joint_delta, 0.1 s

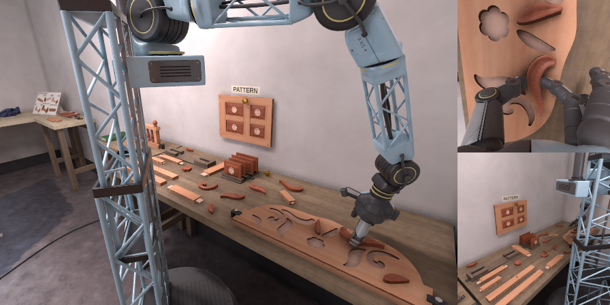R joints 41 85 18 78 -25 33 -56, 634 -277 32, -12 19 -97, 75 66 3, 25, tips 0 -25 176, 30 110 168, 0 23 179, -30 111 167. Torso joints 869. Camera 85 -830 584, 20 92 -35, 98 -22 -2

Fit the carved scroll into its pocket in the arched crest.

R500500500501500499500485t500502499i500501500m500497499r500500500
